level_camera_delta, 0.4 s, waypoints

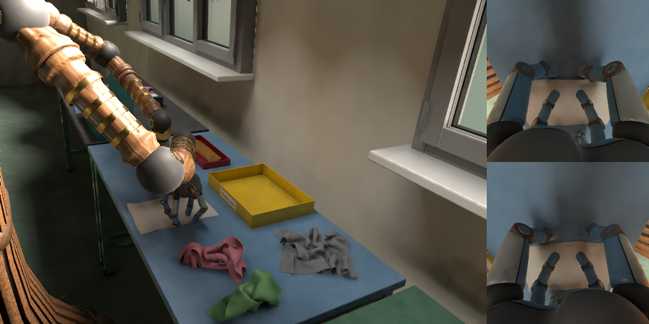R -167 767 1237, 0 100 0, -96 0 28, 60, tips 0 -40 179, 40 0 179, 0 40 179, -40 0 179. L -278 766 1440, 0 100 0, 28 0 96, 60, tips 0 40 179, 40 0 179, 0 -40 179, -40 0 179. Base. Camera 808, 2 40 92, 100 -6 0

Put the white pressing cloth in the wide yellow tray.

R498518504500500500500t500500500i500500500m500500500r499500500 L498520501500500500500t500500500i500500500m500500500r500500500
